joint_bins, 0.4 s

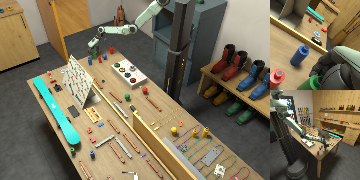R joints -17 34 48 30 -57 -54, 686 294 895, 0 0 -100, 49 87 0, 31, tips 20 30 148, 31 80 150, 8 80 150, -13 49 73. Torso joints 812. Base. Camera -771 1651 2298, 40 -58 -71, -82 -57 0

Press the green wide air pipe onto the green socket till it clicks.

125 111 196 115 84 158 35 127 130 127 128 126 127 127 126 127 128 129 125 128 128 128 128
